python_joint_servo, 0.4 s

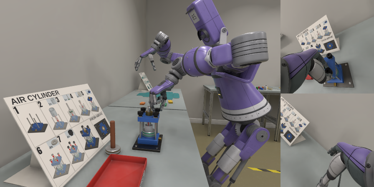R joints 125 37 -71 114 -110 100 -108, 496 -80 339, 0 0 -100, 100 0 0, 96, tips 15 -12 123, 21 106 124, 4 106 125, -13 107 122. L joints 134 73 -117 136 50 -74 85, 441 257 158, 0 0 -100, -97 -25 0, 7, tips 15 -31 124, 16 -64 125, 7 -43 67, -10 -40 60. Torso joints 436. Base. Camera 505 1025 350, 2 -99 -16, -100 -2 0
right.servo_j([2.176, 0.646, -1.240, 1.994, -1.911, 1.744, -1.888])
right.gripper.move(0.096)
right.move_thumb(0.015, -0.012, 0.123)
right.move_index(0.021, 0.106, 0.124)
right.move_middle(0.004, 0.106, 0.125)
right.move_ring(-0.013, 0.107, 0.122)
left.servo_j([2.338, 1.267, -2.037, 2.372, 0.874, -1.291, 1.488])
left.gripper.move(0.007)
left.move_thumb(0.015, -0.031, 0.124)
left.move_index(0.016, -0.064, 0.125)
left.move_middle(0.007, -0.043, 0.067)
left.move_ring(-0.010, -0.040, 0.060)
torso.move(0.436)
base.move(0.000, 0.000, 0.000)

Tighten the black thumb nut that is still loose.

left.servo_j([2.340, 1.402, -2.026, 2.315, 1.017, -0.987, 0.916])
left.gripper.move(0.000)
left.move_thumb(0.016, -0.048, 0.119)
left.move_index(0.018, -0.047, 0.119)
left.move_middle(0.007, -0.043, 0.065)
left.move_ring(-0.010, -0.042, 0.057)
